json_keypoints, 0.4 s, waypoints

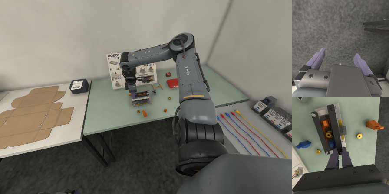R 322 -655 894, -2 0 -100, -33 94 1, 15. L 488 -49 775, 0 0 -100, 0 -100 0, 94. Base. Head -84 44. Camera 169 -82 1446, 8 -72 -69, -99 -10 0
{"right": {"points": [324.1, -655.1, 1013.9, 327.4, -671.7, 893.8, 315.8, -638.8, 894.0]}, "left": {"points": [487.5, -49.1, 894.7, 487.5, -106.1, 774.7, 487.5, 7.9, 774.7]}, "base": [0.0, 0.0, 0.000], "head": [-1.466, 0.766]}

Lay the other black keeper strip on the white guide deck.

{"right": {"points": [324.4, -655.1, 1004.6, 325.0, -664.8, 884.6, 318.6, -645.9, 884.7]}, "left": {"points": [487.5, -49.1, 895.1, 487.6, -106.1, 775.1, 487.5, 7.9, 775.1]}, "base": [0.0, 0.3, 0.001]}
